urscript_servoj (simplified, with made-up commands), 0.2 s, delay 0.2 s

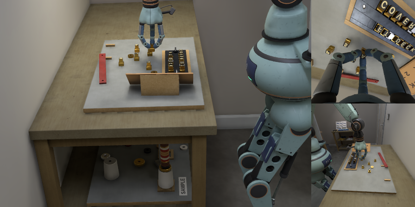R joints 8 29 110 1 35 -97, 462 -66 87, 1 0 -100, 4 100 0, 12, tips 0 -13 146, 13 6 147, -13 7 147. Torso joints 316. Base. Camera 390 1538 722, 4 -87 -49, -100 -2 -4
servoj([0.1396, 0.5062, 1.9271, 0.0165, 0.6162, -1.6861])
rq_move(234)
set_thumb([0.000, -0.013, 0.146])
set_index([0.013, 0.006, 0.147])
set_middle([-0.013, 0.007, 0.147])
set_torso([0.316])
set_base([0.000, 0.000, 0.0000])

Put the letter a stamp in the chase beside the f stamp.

servoj([0.1784, 0.4123, 2.1001, 0.0312, 0.5419, -1.7769])
rq_move(255)
set_thumb([0.000, -0.009, 0.144])
set_index([0.005, 0.003, 0.144])
set_middle([-0.006, 0.004, 0.144])
